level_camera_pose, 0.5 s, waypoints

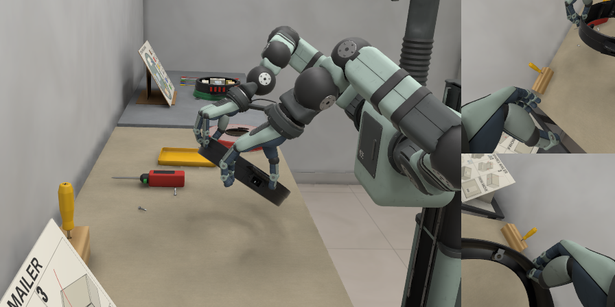R -40 370 1119, -25 96 -14, -87 -29 -40, 0, tips 13 32 104, 18 42 105, 3 41 104, -10 38 100. L 52 338 828, 0 100 0, 98 0 -22, 62, tips 12 -2 105, 18 -76 105, 4 -76 105, -11 -77 102. Base. Camera 611, 2 33 94, 100 -5 0
R490593530475596486413471460000t500500500i500500500m500500500r500500500 L513585457500600500598500478062t500500500i500500500m500500500r500500500 B500500500

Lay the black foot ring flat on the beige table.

R469631529515599503403515483000t501532482i497478489m500497499r501495497 Lt500499500i500499500
